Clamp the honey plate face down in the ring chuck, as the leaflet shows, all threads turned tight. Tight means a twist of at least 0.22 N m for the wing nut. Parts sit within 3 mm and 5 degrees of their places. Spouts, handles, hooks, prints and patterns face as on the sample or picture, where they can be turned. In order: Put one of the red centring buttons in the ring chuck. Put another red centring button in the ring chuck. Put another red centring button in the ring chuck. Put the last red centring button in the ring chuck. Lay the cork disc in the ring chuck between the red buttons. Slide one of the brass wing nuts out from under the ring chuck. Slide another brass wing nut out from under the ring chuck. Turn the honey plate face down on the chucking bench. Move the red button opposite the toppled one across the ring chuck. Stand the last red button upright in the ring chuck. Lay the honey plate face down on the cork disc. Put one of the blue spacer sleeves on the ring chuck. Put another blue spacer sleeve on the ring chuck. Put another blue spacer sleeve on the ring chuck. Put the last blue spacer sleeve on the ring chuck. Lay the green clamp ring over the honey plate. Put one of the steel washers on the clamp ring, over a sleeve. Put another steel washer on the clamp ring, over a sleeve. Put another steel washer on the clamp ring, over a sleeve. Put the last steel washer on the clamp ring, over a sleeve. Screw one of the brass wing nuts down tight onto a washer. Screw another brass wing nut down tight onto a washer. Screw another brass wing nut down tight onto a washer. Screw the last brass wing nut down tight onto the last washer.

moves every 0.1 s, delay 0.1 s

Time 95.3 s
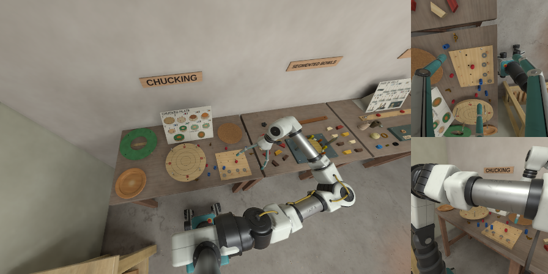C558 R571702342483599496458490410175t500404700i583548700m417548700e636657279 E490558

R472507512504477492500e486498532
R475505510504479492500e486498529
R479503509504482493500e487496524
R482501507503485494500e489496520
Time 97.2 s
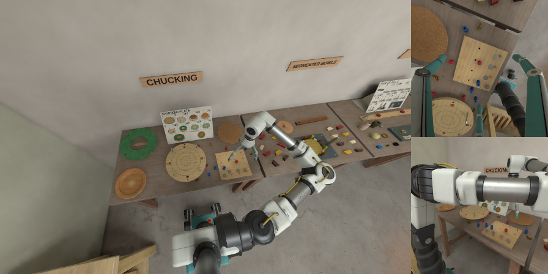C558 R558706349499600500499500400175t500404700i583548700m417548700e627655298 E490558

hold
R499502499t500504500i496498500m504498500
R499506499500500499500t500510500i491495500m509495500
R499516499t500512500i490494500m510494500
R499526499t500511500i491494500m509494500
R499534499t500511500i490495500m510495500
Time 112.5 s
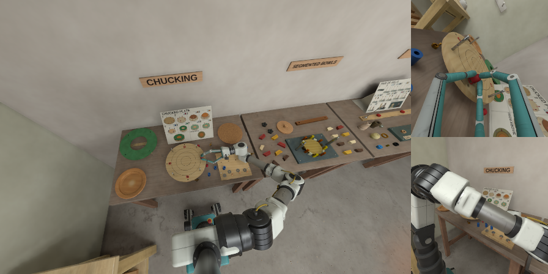C558 R492731352402516486480456587011t500485699i504503695m487509699e618695295 E490558

hold
hold
R499499499t500510497m511488494
Rt500504499i499500500m505494498
R499497499t500499500i501500500m499500500
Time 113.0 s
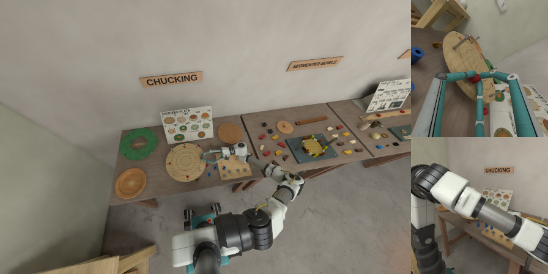C558 R492731352402516486480455587012t500485699i504503695m487509699e618695295 E490558

R499496499t500499500i501501500m499500500
Rt500498500i502501500m498500500
Rt500498500i503502500m498500500
Rt500496500i504502500m497501500
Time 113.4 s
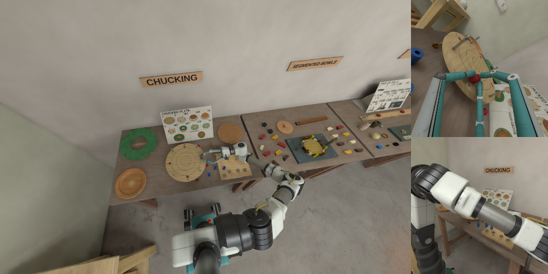C558 R492731352402517485479456587015t500483699i505503695m485510699e618695296 E490558

R500499499500500501500t500494500i510506502m495503500
Ri511506503m496502500
R499499499i510506503
R499497499i506503502
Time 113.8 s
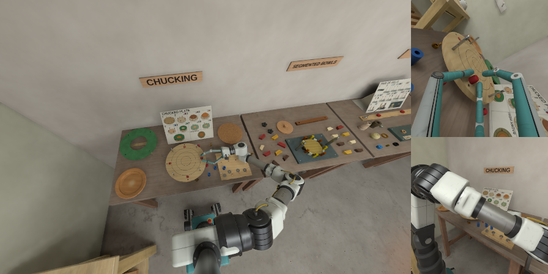C558 R492731352402516485480456587030t500477699i515509697m480512699e618695295 E490558

R499489499
R499478499i502501501
R499465499501499499500
R498457502503497499500
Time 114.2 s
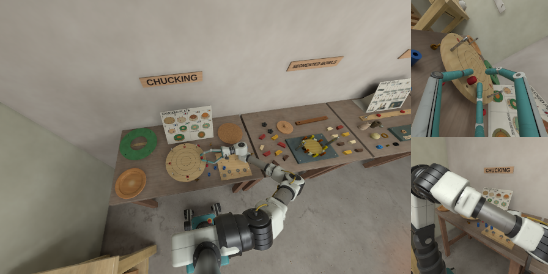C558 R492728352402516485480456587035t500476699i520512699m479512699e619694295 E490558

R496460510510489497500
R494468519517481495500
R493480526523474492500
R492489529526470491500
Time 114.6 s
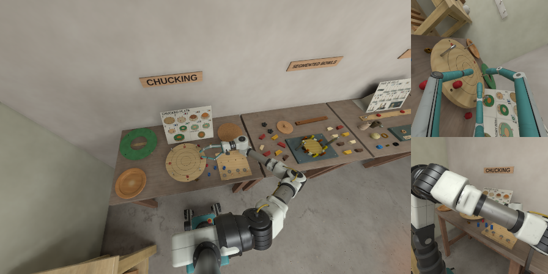C558 R492717355404519479472449581035t500476699i521512699m479512699e617690301 E490558

R491493529527469491500
R490495529527468491500
R490496529527468490500
R490496528528468490500
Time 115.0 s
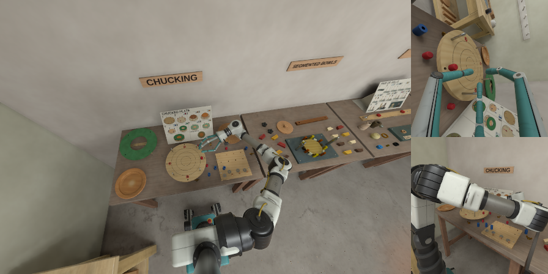C558 R490716362417536457445434550035t500476699i521512699m479512699e600685319 E490558

R490495527528469490500
R490495526528469490500
R489496525528469490500
R489496524528469490500
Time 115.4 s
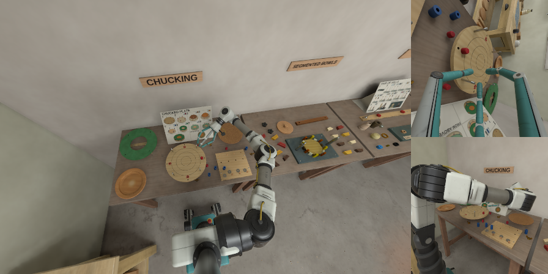C558 R489716371439558446428431507035t500476699i521512699m479512699e581676333 E490558

R489497524528468491500
R490498523528468491500
R490503523528468491500
R490510522527469491500
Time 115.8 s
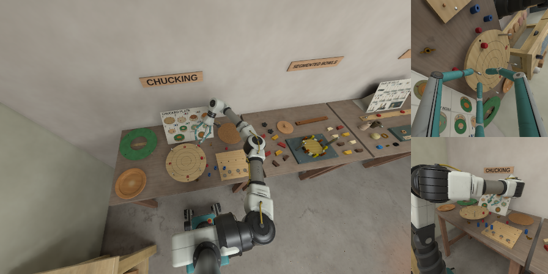C558 R488717379464579450427443462035t500476699i521512699m479512699e563664340 E490558

R491523519524473492500
R493533515520478493500
R496536509514486495500
R497531505508492497500
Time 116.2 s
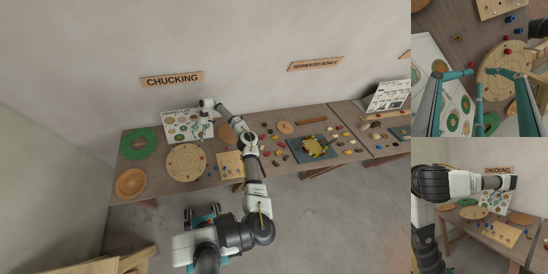C558 R487724387485593465440463429035t500476699i521512699m479512699e554658341 E490558

R498520501
R499511499
hold
hold
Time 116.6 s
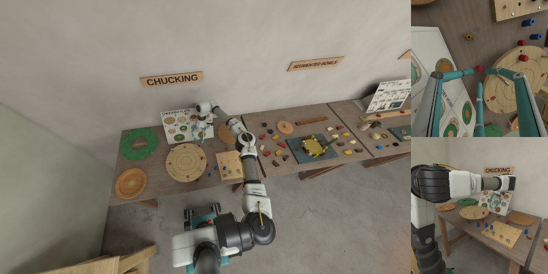C558 R487733389490595471444470423035t500476699i521512699m479512699e553660341 E490558

hold
hold
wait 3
R498505496
R497512494
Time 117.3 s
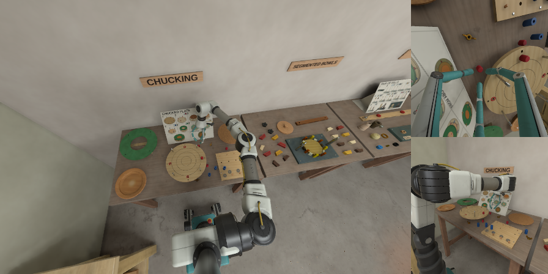C558 R487733388490595471444470422035t500476699i521512699m479512699e553660341 E490558

R496521492
R496525491501500500500
R496526490
R497524490
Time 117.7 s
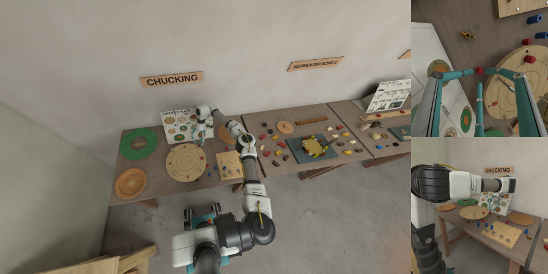C558 R486740387489595471444470422035t500476699i521512699m479512699e553663341 E490558

R497521492
R498519493
R498512495
hold
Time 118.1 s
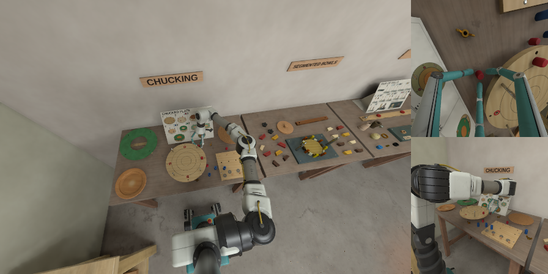C558 R485747384490595471445471422035t500476699i521512699m479512699e554667340 E490558

hold
Rt500502500i498499500m502499500
Rt500507500i493496500m507496500
Rt500511500i490495500m509494500
Rt500503500i495497499m505497499
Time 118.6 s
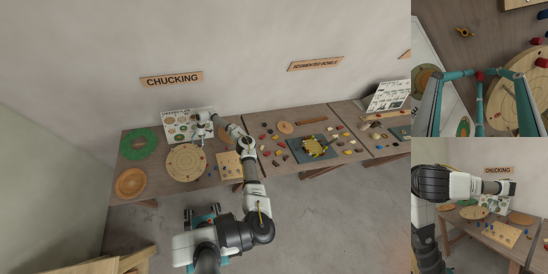C558 R485748384489595472444471422031t500479699i519511699m481511699e555668340 E490558

Rt500500501i499500500m500499500
Rt500503499i496497499m504498499
Rt500510497i489493496m511494496
Rt500515495i482490493m518490493
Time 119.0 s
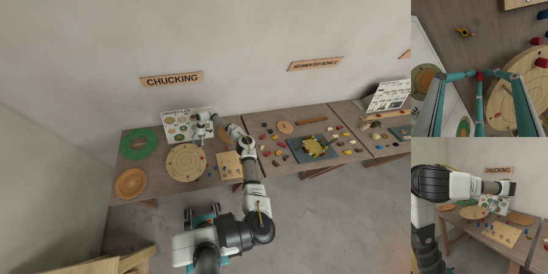C558 R485748384489595472444471422020t500483700i514508699m486508699e555668340 E490558

Rt500514495i481489492m518489492
Rm518490493
hold
hold
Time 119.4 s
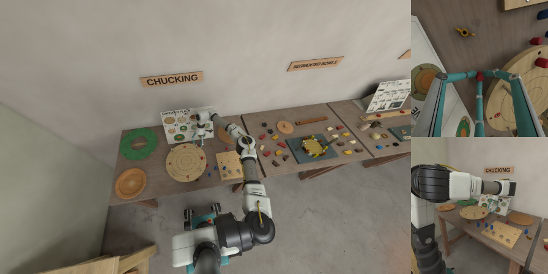C558 R485748384489595472444471422015t500486698i512507699m488507698e555668340 E490558

R499490499
R499480499
R499466499
R498455498
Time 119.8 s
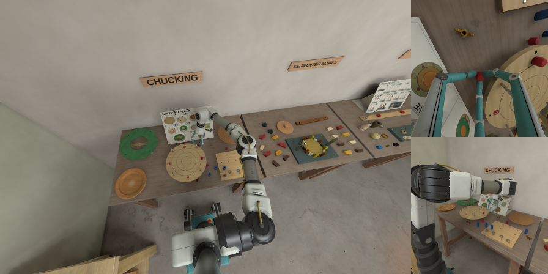C558 R485745384489595471444471422015t500486698i512507699m488507698e555667340 E490558

R488447495
R474445492
R455453487
R442464484
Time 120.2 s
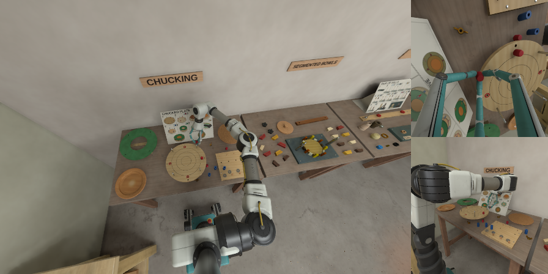C558 R481729383489595472444471422015t500486698i512507699m488507698e554660341 E490558

R438478483
R442485484
R454491487
R466494490500500501500
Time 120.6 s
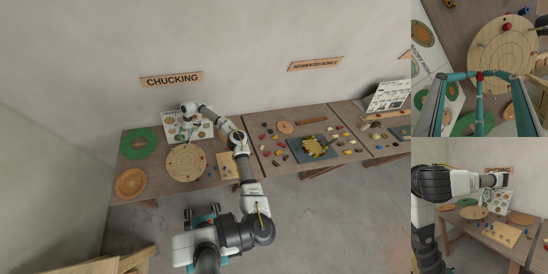C558 R463722379490595471444471422015t500486698i512507699m488507698e540656341 E490558

R480496494
R490498496
hold
hold
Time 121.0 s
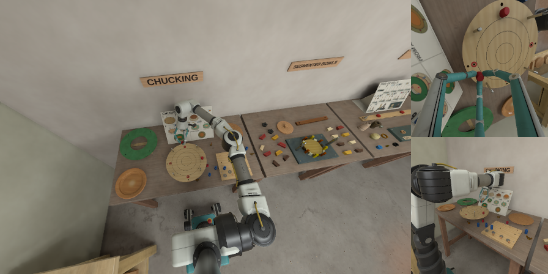C558 R456721377489595471445470422015t500486698i512507699m488507698e534655341 E490558

hold
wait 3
R502506499
R504514499500500499500
R507522499
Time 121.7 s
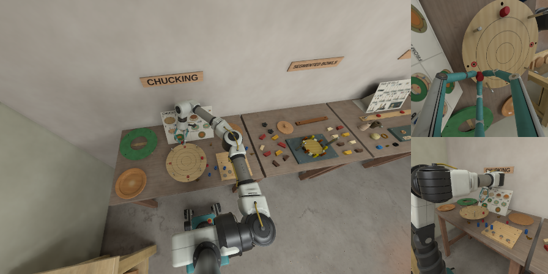C558 R457722377489595471445470422015t500486698i512507699m488507698e534655341 E490558

R507524499t500512496i481490492
R505522499
R503517499
R501511498
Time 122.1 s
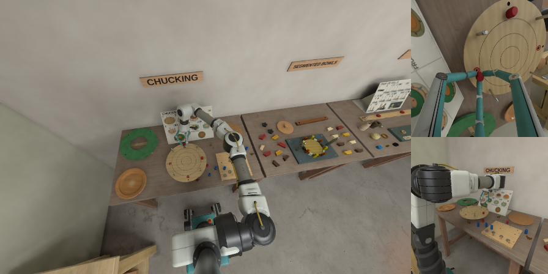C558 R459729377489595471445470422015t500486698i512507699m488507698e535659341 E490558

hold
hold
hold
hold
R499500499
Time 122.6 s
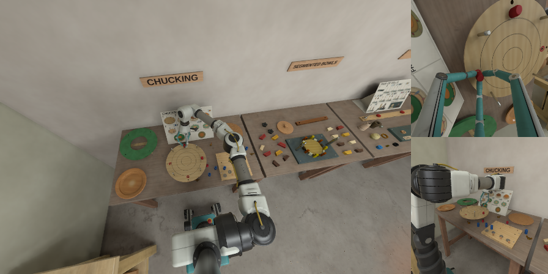C558 R459731377490595471445470422015t500486698i512507699m488507698e536660341 E490558

R499502499
R499505499
R499506499
R500507499501500500500
R500506499t500511497i483491493m517492494
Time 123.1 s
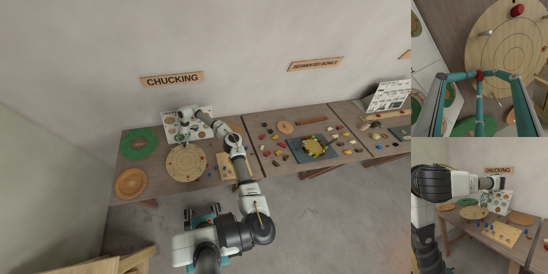C558 R459733377490595471445470422015t500486698i512507699m488507698e536661341 E490558

R500505498t500505499i492496498m508496498
R499503499t500499500i501500500m499500500
Ri501500500m499500500
Rt500497500i501500499m499500499
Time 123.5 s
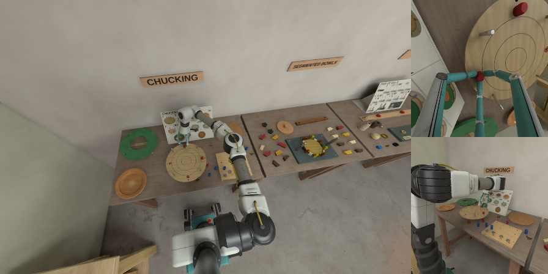C558 R459734377489595472445471422017t500486698i513508699m487508699e536662341 E490558

Rt500496500i501500499m499500499
Rt500494501i503501500m497501500
Rt500490502i505502501m495502501
Rt500488503i505502501
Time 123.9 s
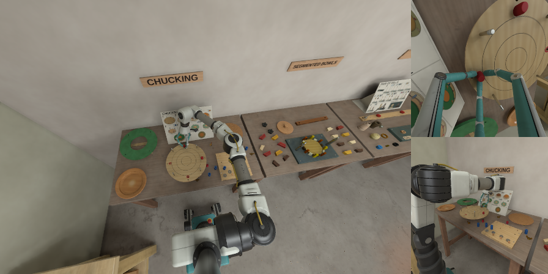C558 R459734377489595472445471422020t500486697i515509699m485509698e536662341 E490558

Rt500487503m497502501
R499499499t500486503
Rt500486503m499501500
Rt500486503
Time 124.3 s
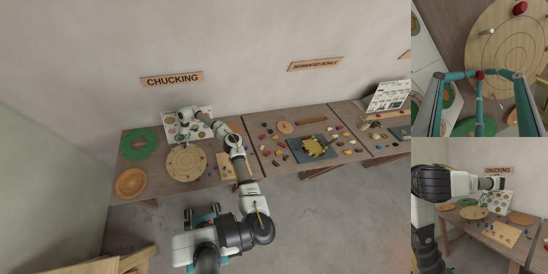C558 R458734377489595472445471422029t500482698i520511700m481511700e536662341 E490558

Rt500488503
hold
Rt500489503
R501503500t500492502i499499500m501499500
R501505500t500503501i496498500m504497500
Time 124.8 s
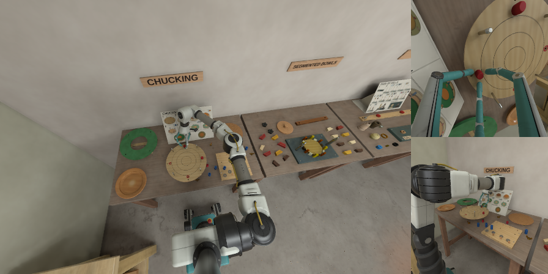C558 R458733377489595472445471422033t500477699i520511700m480511700e536661341 E490558

R501508500t500501501i500501500m500501500
R501509499t500499501i501501500m499501500
Rt500496501
Rt500494501
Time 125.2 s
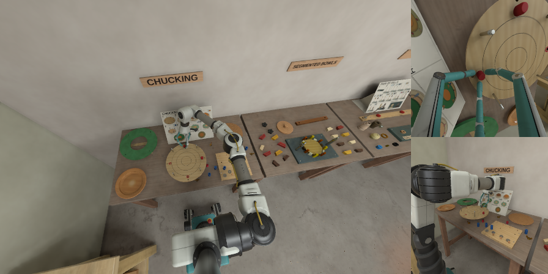C558 R458734378489596473445471422029t500482698i519511700m481511700e535662341 E490558

Rt500493502
Rt500492502
Rt500491503
Rt500490503
hold
Rt500489504
hold
Rt500488504
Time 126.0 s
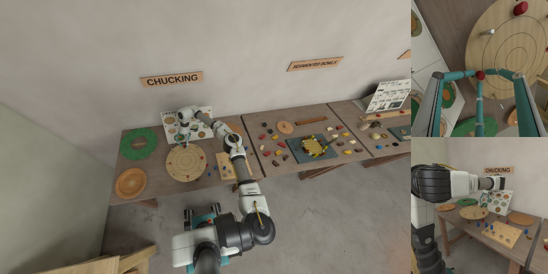C558 R458734378489596473445472422031t500480698i520512700m481511700e535662341 E490558

R499501498
R499491498t500487504i501500500m499500500
R500477498t500486503i502501500m498501500
R501462499t500487502
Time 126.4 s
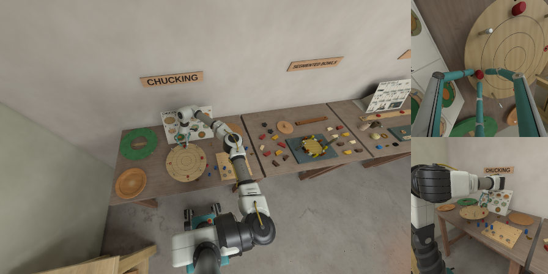C558 R458733377490596472445471422035t500474701i520512700m480511700e535661341 E490558

R509450499501497500500t500498500
R521446498502494500500t500507498
R541459498504488500500t500510498
R559479498506482501500
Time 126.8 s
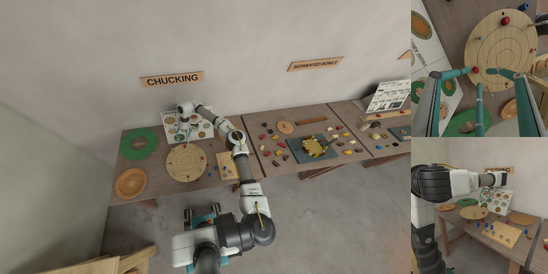C558 R462719377490596473447472420040t500470701i521512700m479512700e539654341 E490558

R573500498507478501500
R579512498508476501500
R580517498508476500500
R580519498508476500500
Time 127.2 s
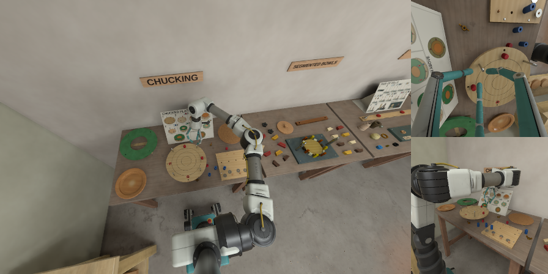C558 R485718378495598480468479408037t500475700i521512700m479512700e558652341 E490558

R580520498509476500500
R580521498509476500500
R580521497508476500500
R580520497508476500500
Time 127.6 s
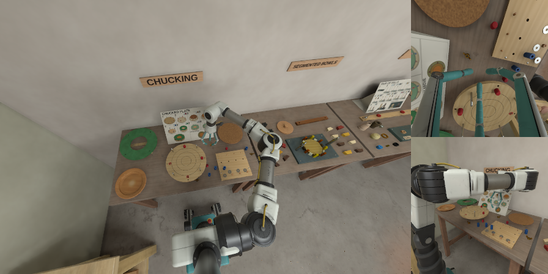C558 R510724378498599488493488401037t500475700i521512700m479512700e581653336 E490558

R575519497508477500500
R568516498507480500500
R555513498506483499500e542502471
R541510499504488499500e531501477
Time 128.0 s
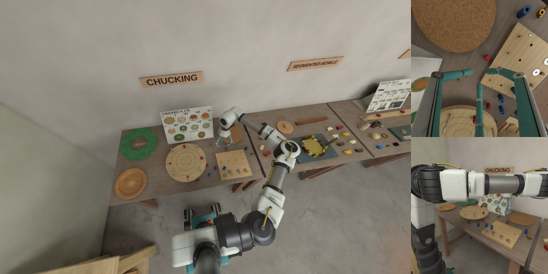C558 R533731378499600497517497402037t500475700i521512700m479512700e600655325 E490558

R526506499503492499500e519500485
hold
hold
hold
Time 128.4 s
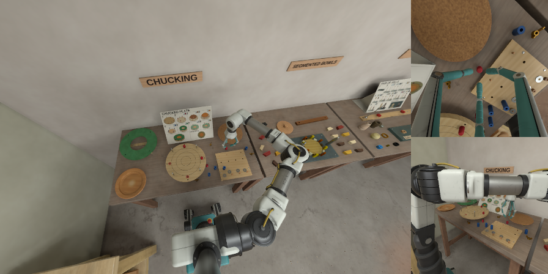C558 R541733379500600500526500403037t500475700i521513700m479512700e608655320 E490558

hold
R500499499500500500500
hold
hold
R499499498
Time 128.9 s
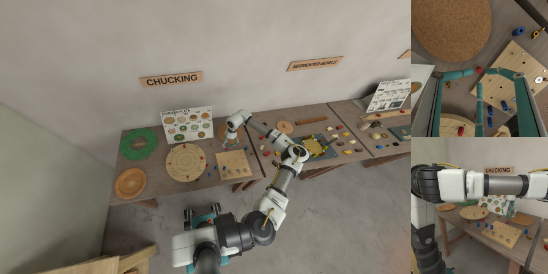C558 R542733379500600500526500403037t500475700i521513700m479512700e608656320 E490558

hold
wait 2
R498509499
R497519498
R497528498
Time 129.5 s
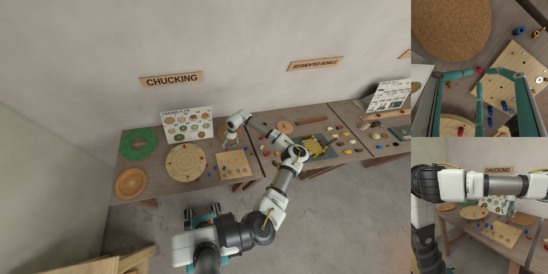C558 R542734379500600500526500403037t500475700i521513700m479512700e608656320 E490558

R498531498
R499529498
R499526499
R499517499
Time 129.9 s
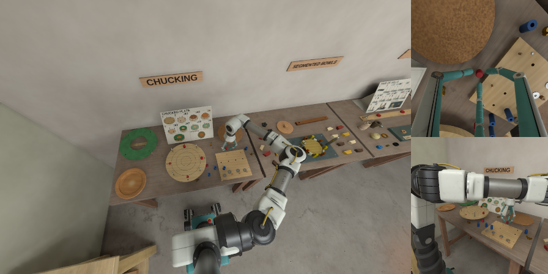C558 R541744378500600500526499403037t500475700i521513700m479512700e607660320 E490558

hold
hold
Rt500504500i497498500m503498500
Rt500510500i492496500m508496500
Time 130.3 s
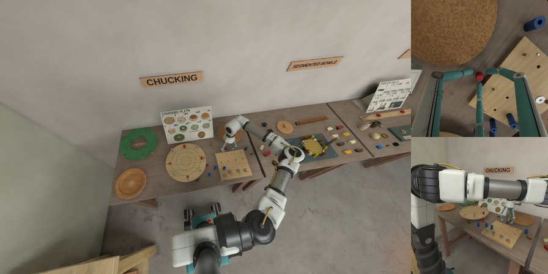C558 R541748378500600500526500403037t500475700i521512700m479512700e607661320 E490558

R499499499t500503499i498499499m502499499
Rt500507498i492495498m508495498
Rt500503500i498499500m502499500
Ri497498501m503498501
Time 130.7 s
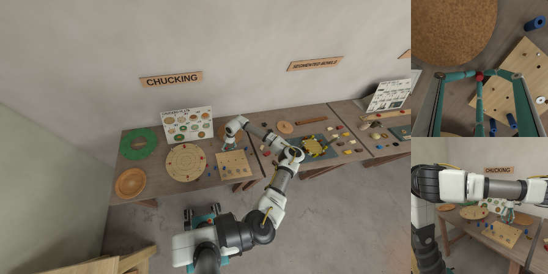C558 R541748378500600500526500403021t500483699i515509698m485508698e607661320 E490558

Rt500498501i502501501m498501501
Rt500504498i494496498m506496498
Rt500512495i485491494m515491494
Rt500517494i480488492m520488492
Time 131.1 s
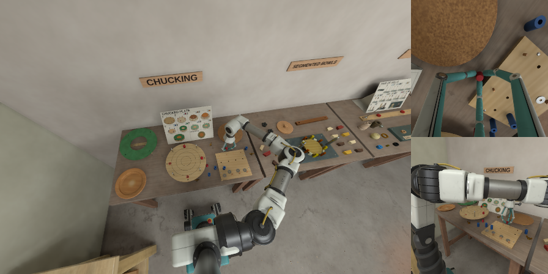C558 R541748378500600500526500403017t500485699i513507699m487507699e607661320 E490558

Rt500515495
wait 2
R499489499
R498479497
R491470491
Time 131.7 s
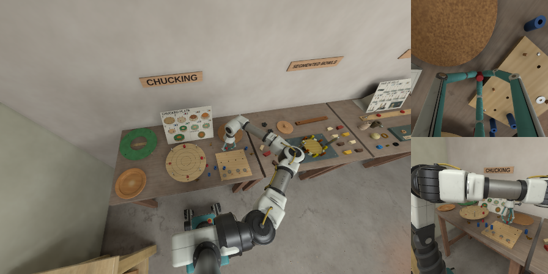C558 R541748378500600500526500403015t500486698i512507699m488507699e607661320 E490558

R481466483
R466467471
R453469461e488488510
R444471453e484488513
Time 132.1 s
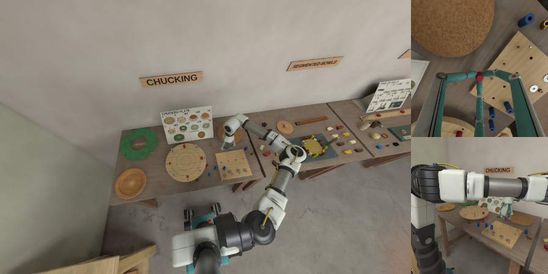C558 R537738374500600500526500403015t500486698i512507699m488507699e607658320 E490558

R440472449e479488516
R439472448e474489518
R439472448
R439472448
